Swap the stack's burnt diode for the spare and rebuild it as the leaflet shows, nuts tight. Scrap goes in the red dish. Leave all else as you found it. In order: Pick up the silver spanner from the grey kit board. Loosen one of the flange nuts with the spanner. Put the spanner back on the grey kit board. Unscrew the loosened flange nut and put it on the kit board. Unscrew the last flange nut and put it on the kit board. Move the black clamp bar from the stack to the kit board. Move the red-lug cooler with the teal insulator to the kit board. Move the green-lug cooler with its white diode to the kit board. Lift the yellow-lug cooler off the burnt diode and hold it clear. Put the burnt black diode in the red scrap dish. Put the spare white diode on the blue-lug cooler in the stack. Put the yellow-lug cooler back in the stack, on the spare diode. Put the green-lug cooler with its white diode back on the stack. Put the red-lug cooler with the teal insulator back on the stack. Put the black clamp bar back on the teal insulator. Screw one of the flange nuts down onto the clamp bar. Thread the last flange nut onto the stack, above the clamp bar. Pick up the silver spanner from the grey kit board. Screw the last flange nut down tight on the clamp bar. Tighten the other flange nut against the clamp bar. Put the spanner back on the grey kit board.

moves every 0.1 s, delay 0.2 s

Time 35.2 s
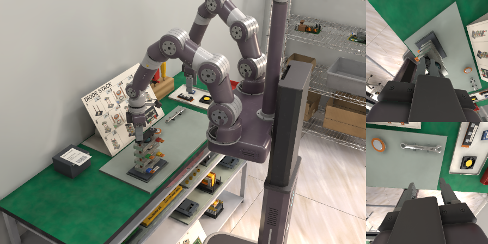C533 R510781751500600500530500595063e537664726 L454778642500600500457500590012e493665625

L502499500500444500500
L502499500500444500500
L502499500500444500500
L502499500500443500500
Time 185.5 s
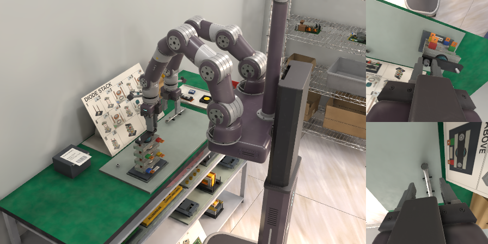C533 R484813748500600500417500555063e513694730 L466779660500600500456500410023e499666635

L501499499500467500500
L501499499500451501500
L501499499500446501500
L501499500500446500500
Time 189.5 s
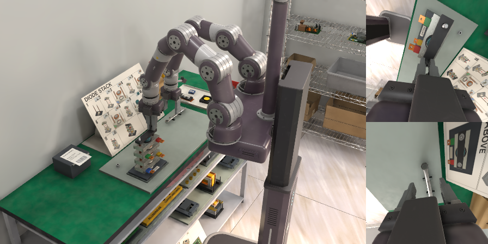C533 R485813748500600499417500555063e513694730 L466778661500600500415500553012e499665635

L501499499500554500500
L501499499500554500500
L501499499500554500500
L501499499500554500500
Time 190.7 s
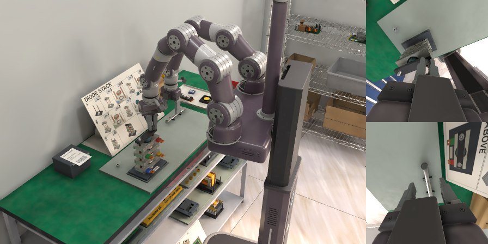C533 R485813748500600499417500555063e513694730 L466778661500600500599500517012e499665635

L501499498500555499500
L500499498500555499500
L500499498500554500500
L500499498500554500500
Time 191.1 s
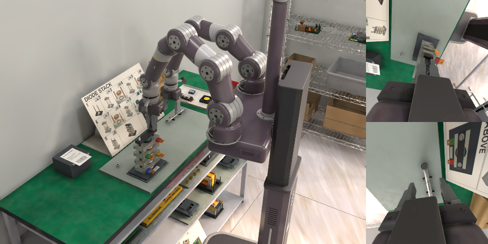C533 R485813748500600499417500555063e513694730 L466778661500600500580500440012e499665635

L500499498500554500500
L500499498500554500500
L500499498500554500500
L500499498500555500500
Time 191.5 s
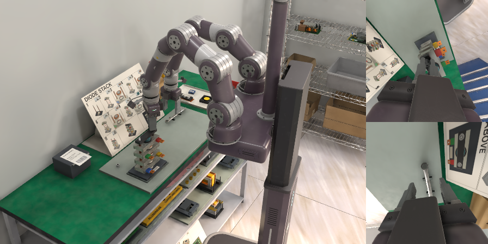C533 R485813748500600499417500555063e513694730 L466778661500600500513500401012e499665635

L500499498500543500500
L500499498500521500500
hold
hold
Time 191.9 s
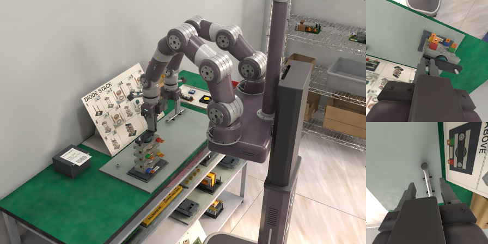C533 R485813748500600499417500555063e513694730 L466778661499600500456499410012e499665635

L500499499500500500511
hold
hold
hold
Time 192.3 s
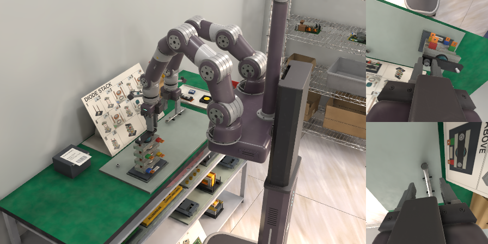C533 R485813748500600499417500555063e513694730 L466778661500600500455499411023e499665635

L501500499500496500500
L501500499500477500500
L501499499500457500500
L501499499500448500500
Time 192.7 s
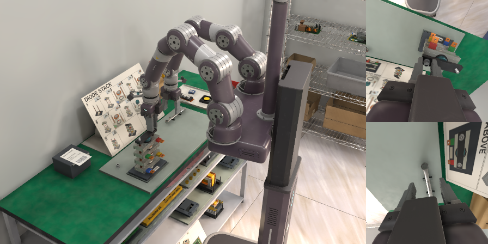C533 R485813748500600499417500555063e513694730 L466778661500600499468499405023e499665635

L501499499500446500500
L501499499500446500500
L501499499500446500500
L501499499500445500500
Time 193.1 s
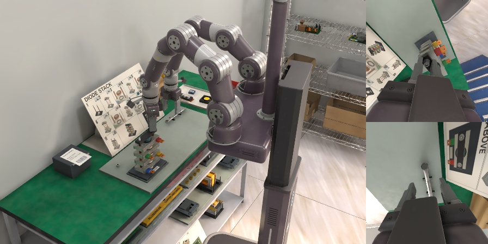C533 R485813748500600500417500555063e513694730 L466778661500600500545500411023e499665635

L501499499499445500500
L501499499499446500500
L501500499500446500500
L501500499500446500500
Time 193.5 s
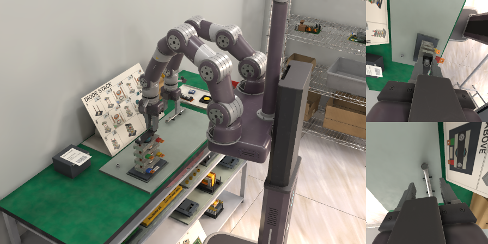C533 R485813748500600500417500555063e513694730 L466778660500600500596500471023e499665635

L501499499499446500500
L500499499499446500500
L500499500500446500500
L501499499500446501500
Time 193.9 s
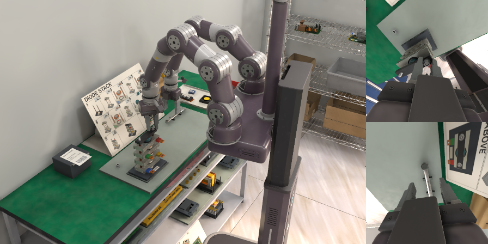C533 R485813748500600500417500555063e513694730 L466778660501600500587500548023e499665635

L501499499500446501500
L501499499500446500500
L501499499500445500500
L501500499500445500500
